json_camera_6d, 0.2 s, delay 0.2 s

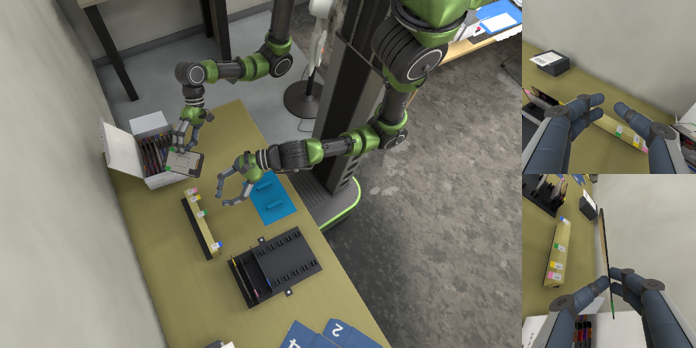R -247 -77 1081, -27 95 -15, -42 -26 -87, 0, tips 0 -7 144, 12 7 147, -12 7 146. L -108 67 993, -65 75 12, -74 -66 14, 13, tips 0 15 145, 12 -15 146, -12 -15 147. Base. Camera 1963, 0 -46 -89
{"right": {"position": [-0.247, -0.077, 1.081], "rotation": [0.865, 0.174, -0.471, -0.422, -0.257, -0.869], "gripper": 0.000, "thumb": [0.000, -0.007, 0.144], "index": [0.012, 0.007, 0.147], "middle": [-0.012, 0.007, 0.146]}, "left": {"position": [-0.108, 0.067, 0.993], "rotation": [-0.183, -0.007, -0.983, -0.735, -0.663, 0.142], "gripper": 0.013, "thumb": [0.000, 0.015, 0.145], "index": [0.012, -0.015, 0.146], "middle": [-0.012, -0.015, 0.147]}, "base": [0.000, 0.000, 0.000]}

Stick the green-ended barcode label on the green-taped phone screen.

{"right": {"position": [-0.250, -0.090, 1.082], "rotation": [0.983, 0.014, -0.182, -0.177, -0.171, -0.969], "gripper": 0.000, "thumb": [0.000, 0.007, 0.137], "index": [0.012, -0.006, 0.141], "middle": [-0.012, -0.006, 0.140]}, "left": {"position": [-0.105, 0.076, 1.016], "rotation": [-0.362, -0.308, -0.880, -0.662, -0.579, 0.475], "gripper": 0.013, "thumb": [0.000, 0.015, 0.145], "index": [0.012, -0.014, 0.146], "middle": [-0.012, -0.015, 0.147]}, "base": [0.000, 0.000, 0.000]}
